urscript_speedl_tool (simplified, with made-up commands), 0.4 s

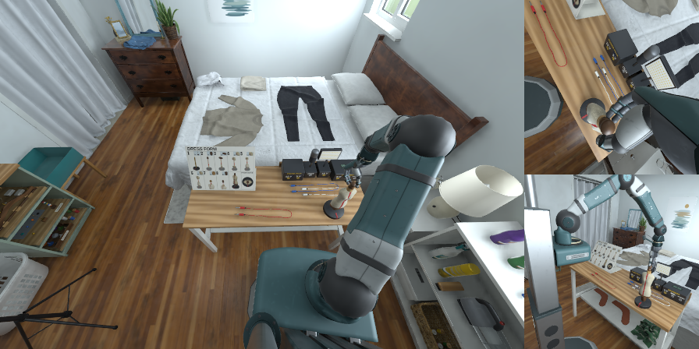R 440 716 456, 21 80 -56, -28 60 75, 36, tips 15 21 124, 21 72 125, 4 72 125. Base. Head 7 55. Camera 1019, 0 81 58, 100 0 0

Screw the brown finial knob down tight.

speedl(in_tool([0.004, -0.004, 0.004, 0.01, -1.29, -1.72]), a=5)
rq_move(159)
set_thumb([0.000, 0.000, 0.000])
set_index([0.000, 0.000, 0.000])
set_middle([0.000, 0.000, 0.000])
set_base([0.000, 0.000, 0.000])
set_head([0.00, 0.00])
